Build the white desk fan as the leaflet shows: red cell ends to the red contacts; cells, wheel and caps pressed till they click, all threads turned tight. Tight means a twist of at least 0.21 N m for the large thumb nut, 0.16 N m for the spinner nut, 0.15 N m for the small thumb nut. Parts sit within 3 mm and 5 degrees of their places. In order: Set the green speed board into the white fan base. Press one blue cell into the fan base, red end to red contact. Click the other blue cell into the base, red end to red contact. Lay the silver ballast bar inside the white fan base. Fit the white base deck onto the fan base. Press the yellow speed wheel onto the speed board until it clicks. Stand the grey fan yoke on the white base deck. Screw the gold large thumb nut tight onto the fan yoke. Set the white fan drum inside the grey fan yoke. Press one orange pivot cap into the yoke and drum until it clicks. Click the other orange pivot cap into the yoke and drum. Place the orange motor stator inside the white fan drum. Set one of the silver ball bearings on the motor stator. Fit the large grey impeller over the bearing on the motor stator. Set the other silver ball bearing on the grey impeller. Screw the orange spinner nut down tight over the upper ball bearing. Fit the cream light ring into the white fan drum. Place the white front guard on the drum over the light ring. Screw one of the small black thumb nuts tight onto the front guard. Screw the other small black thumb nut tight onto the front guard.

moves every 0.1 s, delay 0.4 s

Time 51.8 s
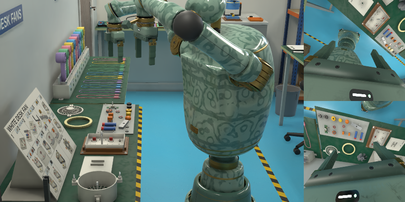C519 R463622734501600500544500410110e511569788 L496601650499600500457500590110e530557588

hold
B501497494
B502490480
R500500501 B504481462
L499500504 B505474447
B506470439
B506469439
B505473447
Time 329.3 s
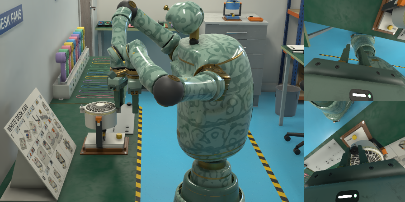C519 R471657678502600499458500409023e475567743 L488643629500600500500500600026e515601564

R500499500500513501500
hold
hold
R500499500500499501510
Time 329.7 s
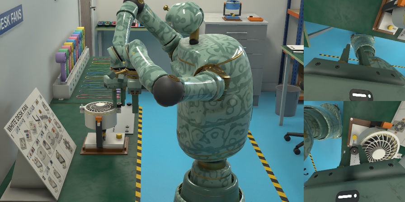C519 R471657678502600499409501458023e482560737 L488643629500600500500500600026e515601564

hold
hold
R501500500500500500500
R501499500500496500500
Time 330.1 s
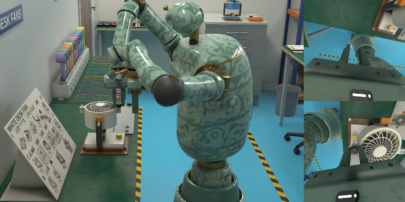C519 R471657678502600500405501469023e484559736 L488643629500600500500500600026e515601564

R500499500500489500500
R500499501500475500500
R501500501500458500500
R501500500500448500500
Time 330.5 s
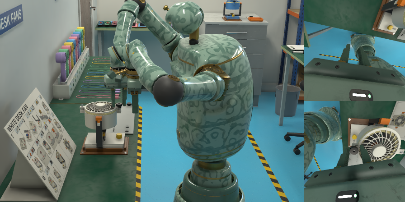C519 R471657678501600500405501469033e484558735 L488643629500600500500500600026e515601564

R500500500500445500500
R500500500500445500500
R500500501500444500500
R501500501501444500500
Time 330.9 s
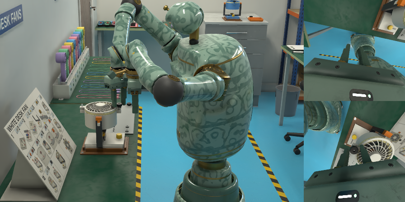C519 R471656678501600499429500430033e480562739 L488643629500600500500500600026e515601564

R501500500501444500500
R500500500500445500500
R500500500500444500500
R501500500500444500500
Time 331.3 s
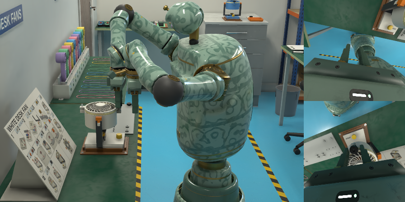C519 R471656679501600499503499400033e471572745 L488643629500600500500500600026e516601564

R501500500500444500500
R501500500500445500500
R500500500500444500500
R500500500500443501500
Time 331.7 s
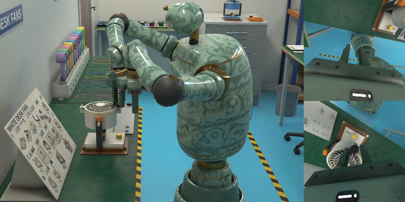C519 R471656678501600499575499434033e465583749 L488643629500600500500500600026e516601564

R501500500500444501500
R501500500501444500500
R501500500501444500500
R501500500500444500500e496526498
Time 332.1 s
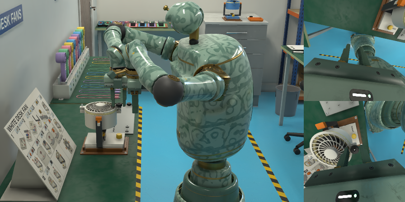C519 R471656678502600499600498500033e462593750 L488643629500600500500500600026e515601564

R501500500500444500500
R501500500500444500500
R501500500500444500500
R501500500500444500500e499526496
